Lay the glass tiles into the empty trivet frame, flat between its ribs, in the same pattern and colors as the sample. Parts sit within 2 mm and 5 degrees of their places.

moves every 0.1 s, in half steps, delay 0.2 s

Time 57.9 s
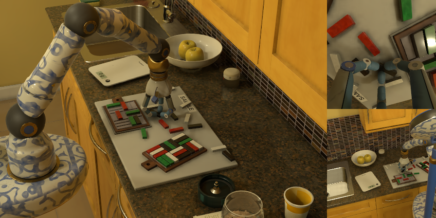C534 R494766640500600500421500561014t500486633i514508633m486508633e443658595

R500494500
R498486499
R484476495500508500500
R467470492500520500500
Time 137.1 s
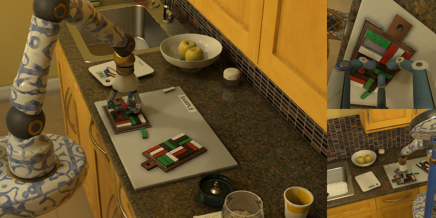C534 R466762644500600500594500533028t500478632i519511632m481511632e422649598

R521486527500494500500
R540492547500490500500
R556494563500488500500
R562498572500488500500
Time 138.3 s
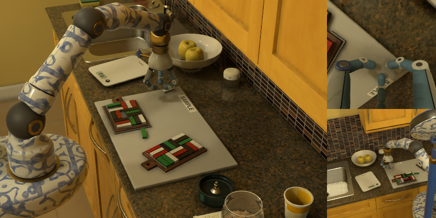C534 R495760678499600499585501552028t500478632i519511632m481511632e444671619

hold
R500500500
hold
hold
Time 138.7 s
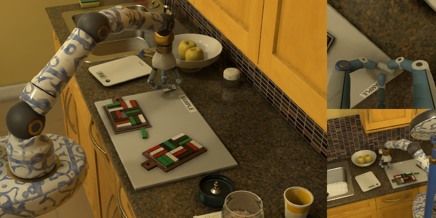C534 R498762681500600500584500554028t500478632i519511632m481511632e447676622

R505508496
R510518494
R509520496
R503514499
R498508499
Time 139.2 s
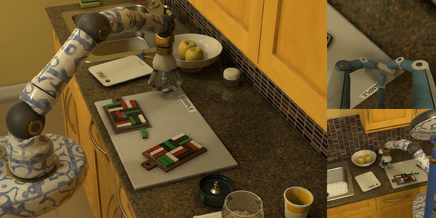C534 R499764680500600500584500554028t500478632i519511632m481511632e448677622

hold
hold
hold
Rt500505500i496498500m504498500
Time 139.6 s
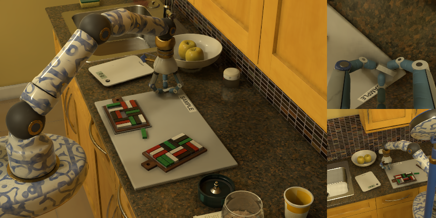C534 R499766680500600500584500554028t500478632i519511632m481511632e448677623

hold
Rt500505500i496498500m504498500
Rt500504500i496497500m504498500
Ri496497500m504498500
Rt500503500i496497500m504497500
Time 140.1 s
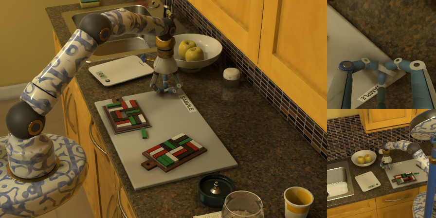C534 R499766680500600500584500554019t500484632i515509633m484509632e448677622

Rt500499500i499500500m501500500
Rt500500499i498500498m502499498
R500496500
R500490500
R498480496500494500500
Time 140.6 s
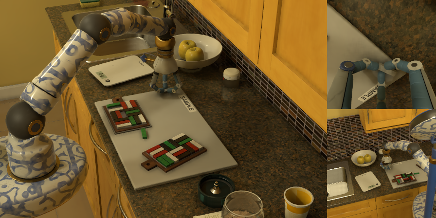C534 R499766680500600500584500554015t500485632i514507633m486508633e448677622

R491474488500484500500
R482470475500474500500
R471472462500468500500
R465480454500464500500
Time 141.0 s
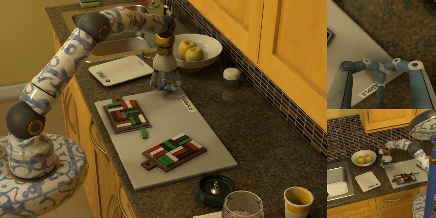C534 R498762679500600500581500559015t500485632i514507633m486507633e447675621

R464490451499462502500
R464496451499462502500
R463500453499462502500
R463498453500462500500
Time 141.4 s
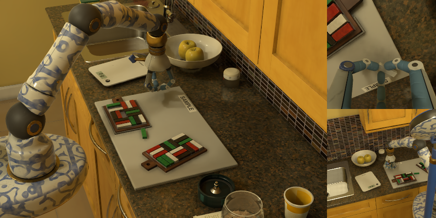C534 R491758670500600500562499578015t500485632i514507633m486507632e442665612

R465498454500462500500
R463500453497462501500
R463500453497462501500
R465498454499462502500
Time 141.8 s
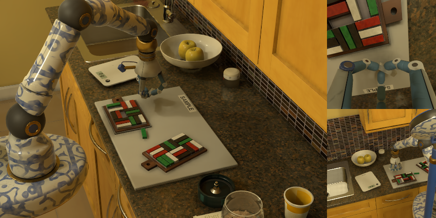C534 R483758659501600501537499593015t500485632i514507633m486507632e437657604

R466498452499464502500
R463500453499464502500
R463500453499462502500
R465500454499462502500
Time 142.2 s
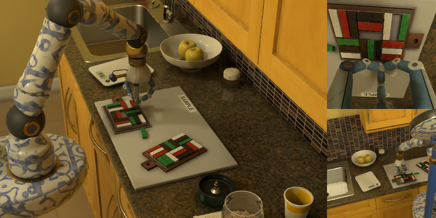C534 R475758649501600500509500600015t500485632i514507633m486507632e431651596

R466504455499462502500
R471506462499466502500
R480508474500474500500
R489506487500482500500
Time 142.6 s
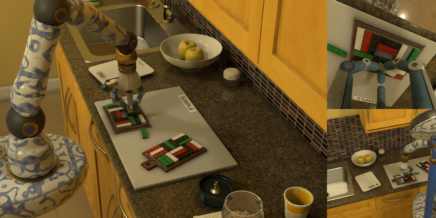C534 R467758638500600500480500598015t500485632i514507633m486507632e424647589

R496502495
hold
hold
hold
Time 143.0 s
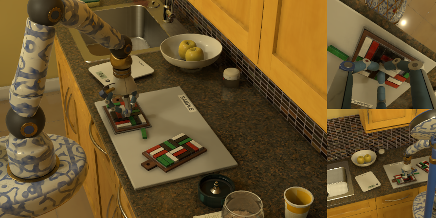C534 R465760634500600501466499594015t500485632i514507633m486507632e421646587

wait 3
R500506500500498500500
R500514500500496500500
R500514500
R501510498
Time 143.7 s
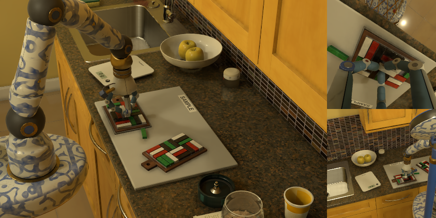C534 R465760635500600500466500594015t500485632i514507633m486507632e422646588

hold
hold
hold
Rt500499500i498500499m501500499
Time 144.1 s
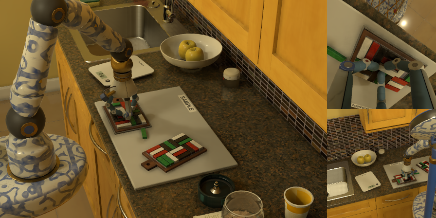C534 R465762634500600500465500594015t500485632i514507633m486507632e423647588

Rt500497501i501501500m499502500
Rt500494501i504503500m496503500
Rt500494501i505504500m495503500
hold
Rt500498500
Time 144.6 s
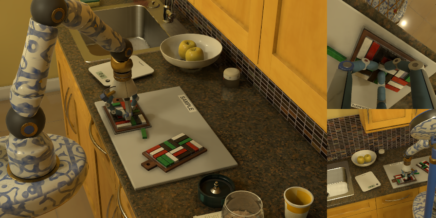C534 R465762634500600500465500594018t500482632i515508632m485509632e423647588

Rm499501500
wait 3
R500494500
R501488498
R508484486500504500500
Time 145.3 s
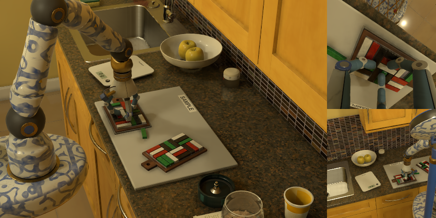C534 R465762634500600500465500594028t500478633i519511633m481511632e423647588

R519486467500508500500
R537490441500514500500
R551494418500516500500
R556502410498518499500
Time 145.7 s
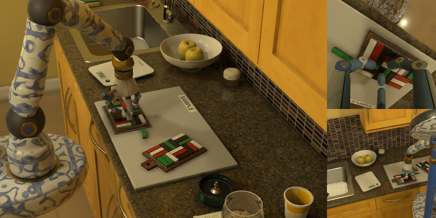C534 R467760631500600501467500595028t500478633i519511633m481511632e421646586

R552510417497518501500
R537512441497514501500
R524512463498510499500
R510506483
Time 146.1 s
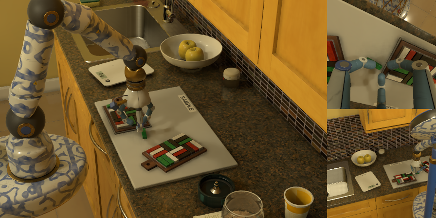C534 R478760613500600500480500598028t500478633i519511633m481511632e423646582

hold
R500500500
R500500500500500500500
hold
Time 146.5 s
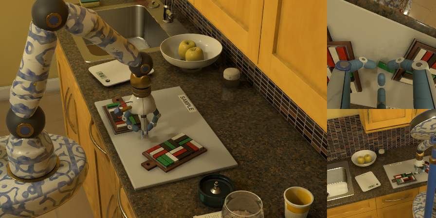C534 R481762608500600500484500599028t500478633i519511633m481511632e425647581

hold
R504508505
R508518507
R507520504
R502516501
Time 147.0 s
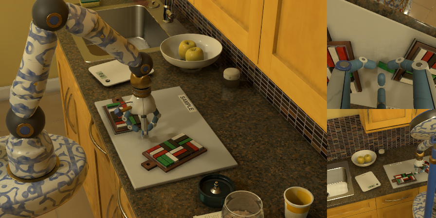C534 R482762609500600500484500599028t500478633i519511633m481511632e426647582

R500508500
hold
hold
hold
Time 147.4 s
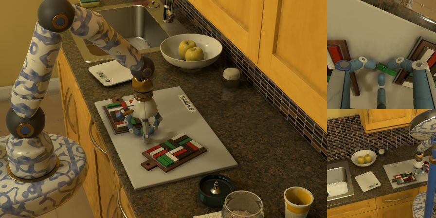C534 R482766609500600500484500599028t500478633i519511633m481511632e429648582

Rt500506500i496497500m504498500
hold
Ri496497500m504498500
Rt500504500i496497500m504497500
Rt500504500i496498500m504497500
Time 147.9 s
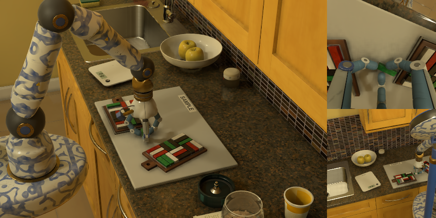C534 R483766609500600500484500599020t500483633i516509633m484510633e429648582

Rt500504500i496498500m504497500
Rt500500499i498499499m501500499
Ri498499498m502500498
R500496500
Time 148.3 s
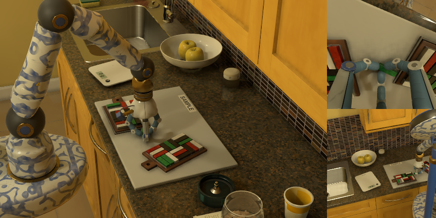C534 R483766609500600500484500599014t500486633i514507634m486507634e429648582

R500490500
R498482503500504500500
R492472509500514500500
R485470517500522500500
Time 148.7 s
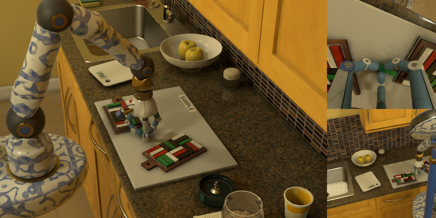C534 R482764609500600500485500599015t500485632i514507633m486507633e428648582

R478474526500530500500
R472480535500534500500
R470490536500536500500
R471498534500536500500
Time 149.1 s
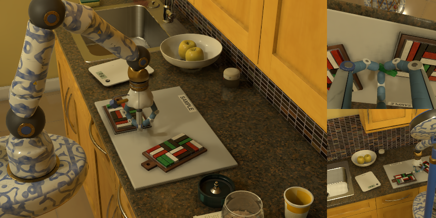C534 R479758614500600500504500600015t500485632i514507633m486507633e423646582

R471500537502536501500
R471500537502536501500
R471500534500534500500
R470500536500534500500
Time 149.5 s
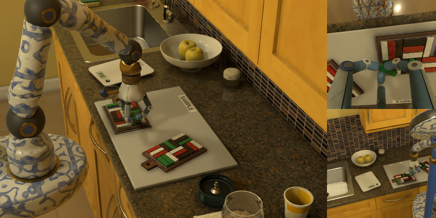C534 R472758622500600500531500595015t500485632i514507633m486507633e420645584

R471500537502536501500
R472500535502536501500
R472500535500534500500
R471500537500534500500
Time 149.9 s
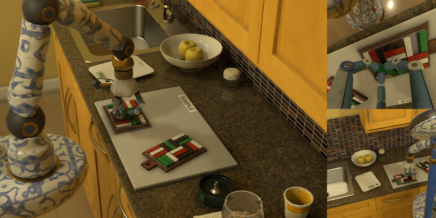C534 R466758630500600500555500583015t500485632i514507633m486507633e418645586

R471500537500536500500
R471500534500536500500
R471498534503536499500
R472500535503536499500
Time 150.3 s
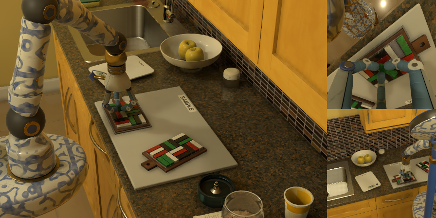C534 R459758637500600499575500566015t500485632i514507633m486507633e417646589

R473504533500534500500
R478508529500532500500
R483508520502526501500
R491506511502516501500
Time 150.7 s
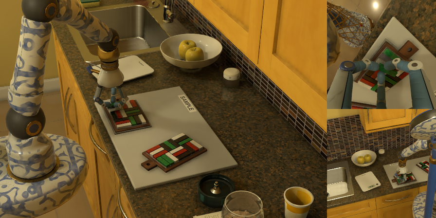C534 R453759645500600499590500543015t500485632i514507633m486507633e417646591

R498502503
hold
hold
hold
hold
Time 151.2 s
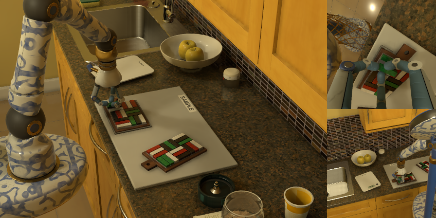C534 R451760647500600500594500534015t500485632i514507633m486507633e417646593

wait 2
R500508500500504500500
R499514502500508500500
R499514502
R500510500
hold
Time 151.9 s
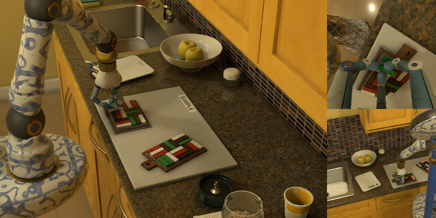C534 R451761647500600500595500531015t500485632i514507633m486507633e418647594

hold
hold
Rm501500499
R500500500t500497500i501502499m499501499
Rt500494501i504503500m496503500
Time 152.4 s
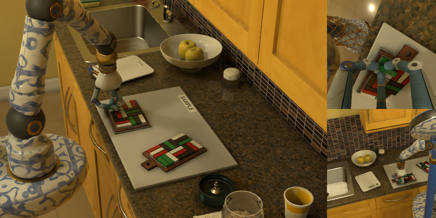C534 R451763647500600500595500531015t500485632i514507633m486507633e419647594

Rt500493500i505504500m495503500
Rt500495500
hold
hold
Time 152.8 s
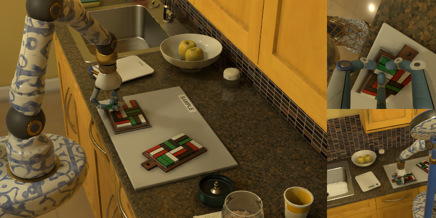C534 R451763647500600500595500531025t500479632i517510632m482510632e419647594

Ri501500500
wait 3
R499486497
R502470492
R508450475
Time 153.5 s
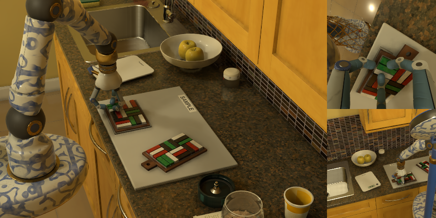C534 R451762647500600500595500531028t500478632i519511633m481511632e419647594

R516438454
R523442434
R527454423
R530466418
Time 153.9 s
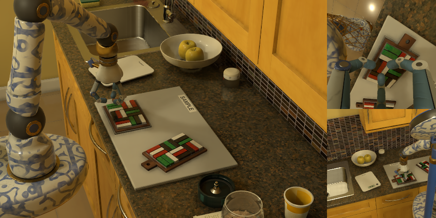C534 R454751640500600501595500531028t500478632i519511633m481511632e412644588

R530472413
R531480412
R531486412
R531490412
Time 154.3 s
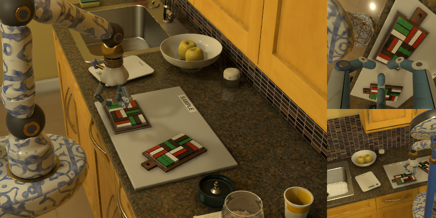C534 R460744622500600501595500531028t500478632i519511633m481511632e404643579

R531492412
R527496419
R524498433
R517498452
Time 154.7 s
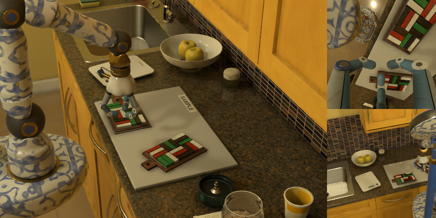C534 R467742602500600501595500531028t500478632i519511633m481511632e400642575

R511500469
R505500487
R502500497
hold
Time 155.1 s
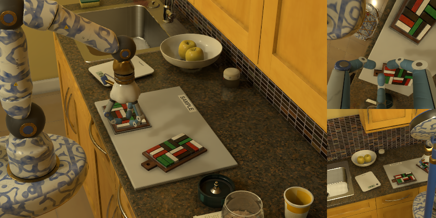C534 R471741593500600501595500531028t500478632i519511633m481511632e400642574

hold
hold
hold
hold
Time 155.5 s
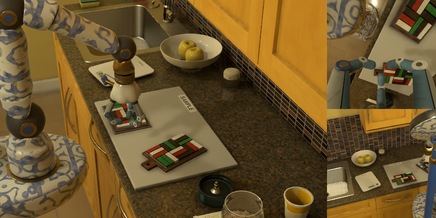C534 R471741593500600500595500531028t500478632i519511633m481511632e400642574

hold
hold
hold
hold
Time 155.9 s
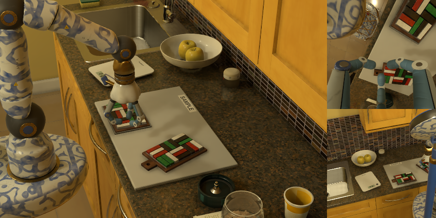C534 R471741593500600500595500531028t500478632i519511633m481511632e400642574

done
